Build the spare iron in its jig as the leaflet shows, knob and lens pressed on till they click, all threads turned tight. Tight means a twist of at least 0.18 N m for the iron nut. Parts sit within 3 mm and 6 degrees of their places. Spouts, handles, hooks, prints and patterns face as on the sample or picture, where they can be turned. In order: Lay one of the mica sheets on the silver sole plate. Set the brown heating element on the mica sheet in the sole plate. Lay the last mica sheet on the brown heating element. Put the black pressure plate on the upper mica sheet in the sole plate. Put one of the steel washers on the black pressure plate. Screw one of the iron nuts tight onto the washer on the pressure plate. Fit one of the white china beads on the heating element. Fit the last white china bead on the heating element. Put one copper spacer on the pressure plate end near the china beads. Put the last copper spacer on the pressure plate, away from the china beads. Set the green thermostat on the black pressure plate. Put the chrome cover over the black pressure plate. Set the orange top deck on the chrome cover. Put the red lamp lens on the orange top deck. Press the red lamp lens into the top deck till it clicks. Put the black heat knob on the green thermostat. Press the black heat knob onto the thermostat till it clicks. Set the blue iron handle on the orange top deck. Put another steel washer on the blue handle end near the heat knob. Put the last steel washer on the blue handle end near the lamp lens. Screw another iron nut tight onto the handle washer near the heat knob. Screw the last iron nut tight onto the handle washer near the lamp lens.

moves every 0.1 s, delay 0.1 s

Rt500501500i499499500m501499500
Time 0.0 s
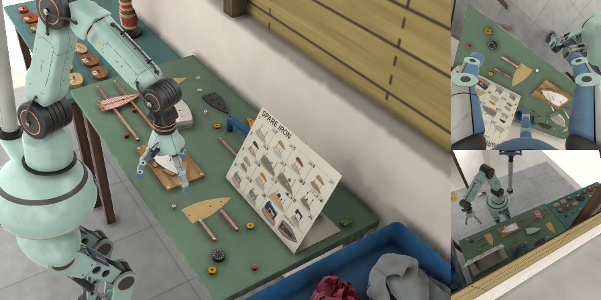C540 R463745522500600500440500580142t500418647i571541647m429541647e399644566

Rt500505500i493496501m504498499
Rt500519505i477487506m504498500
Rt500520505i474485506m505497500
Rt500520503i475485503m507496500
Rt500512501i481489500
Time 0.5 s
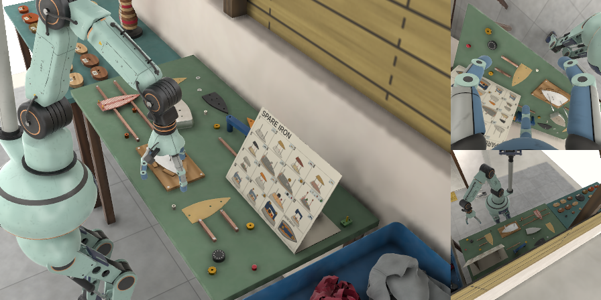C540 R463745522500600500440500580121t500433651i554531651m434538647e399644566

Rt500509499i487492498
Rt500509498i489494497
Rt500510497i491495496
Rt500513496i492496496
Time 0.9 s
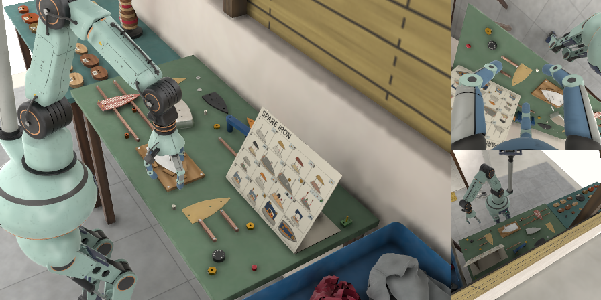C540 R463745522500600500440500580091t500448651i534519651m440535647e399644566

Rt500509497
hold
hold
R502499503500506500500
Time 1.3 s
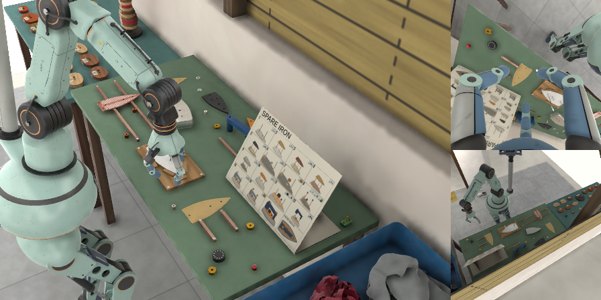C540 R463745522500600500440500580077t500460647i526515647m440535647e399644566

R504498507500513500500
R506501513500521500500
R508506516500528500500
R508510518500531500500
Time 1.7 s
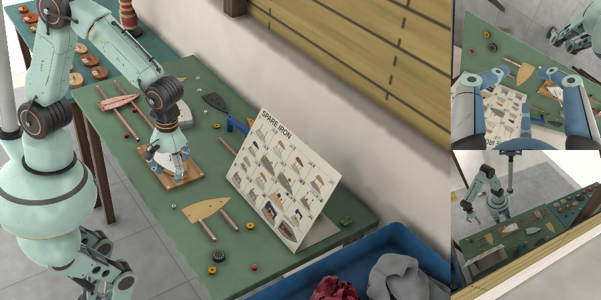C540 R464745525500600500456500590077t500460647i526515647m440535647e399644567

R508512518501532500500
R509512517501532499500
R509512517500531499500
R509512518500531500500
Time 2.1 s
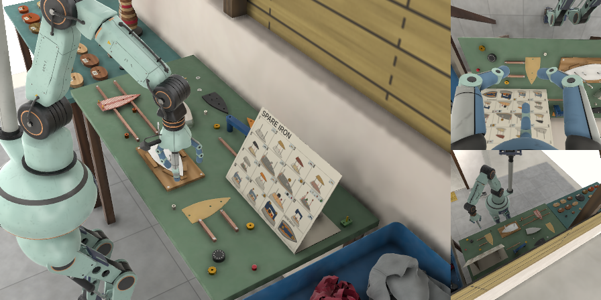C540 R468750533500600501503499600077t500460647i526515647m440535647e402645568

R508512518501531500500
R509513517501531500500
R508515517501531500500
R509516517500532500500
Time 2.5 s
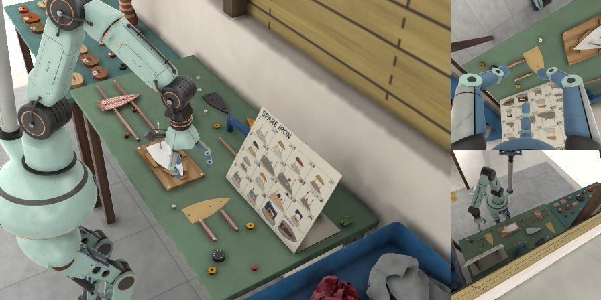C540 R472756541500600501553500585077t500460647i526515647m440535647e406647569

R509518518500532500500
R509522518501531499500
R508525517501531499500
R508531517501531500500
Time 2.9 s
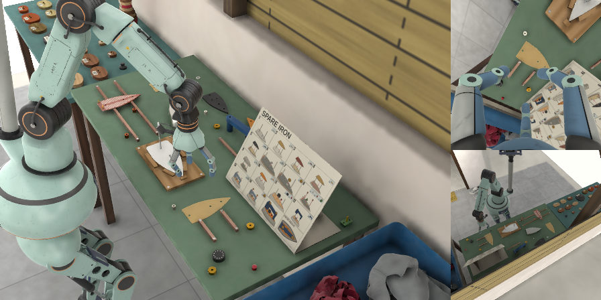C540 R476763548500600501583499556077t500460647i526515647m440535647e410649570

R508535517500529500500
R507538514500525500500
R505540511501520500500
R503540507501513499500
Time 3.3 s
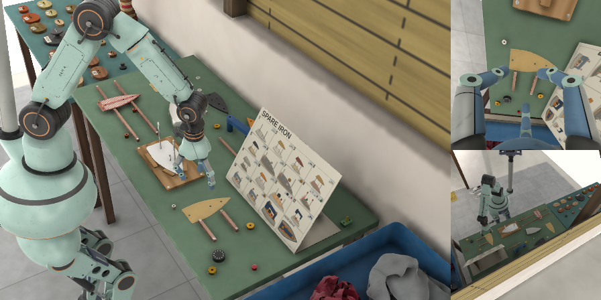C540 R480781556500600501599500513077t500460647i526515647m440535647e423657571

R502538504500508499500
R501531502500505500500
R500521501
R500511500
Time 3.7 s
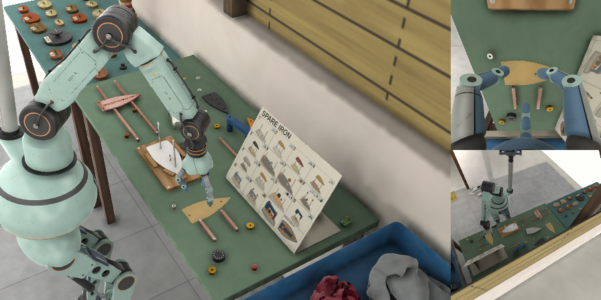C540 R480795557500600501600500501077t500460647i526515647m440535647e430662570

R500503500
hold
hold
R500503500
